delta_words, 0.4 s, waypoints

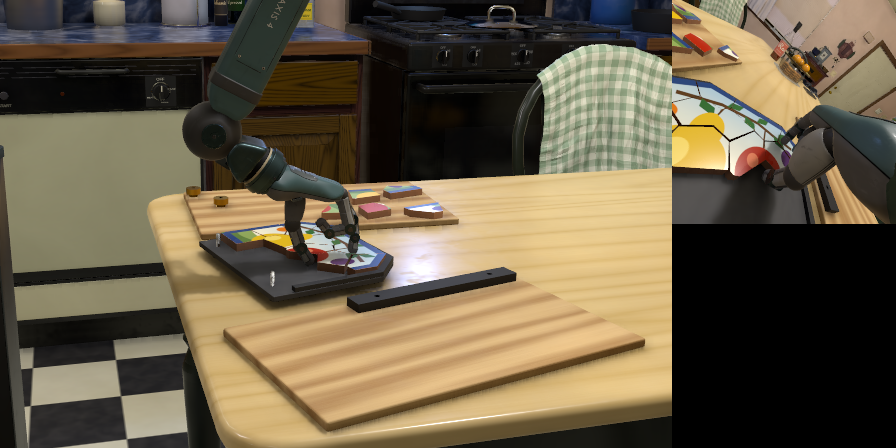R 0 412 1220, 24 97 5, 95 -24 18, 31, tips 16 15 124, 15 78 126, 6 44 74. Base. Camera 1198, 1 29 96, 100 -2 0

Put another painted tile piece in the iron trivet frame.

R right 6 tipaway 0 close 1t500500500m500500500 B500500500
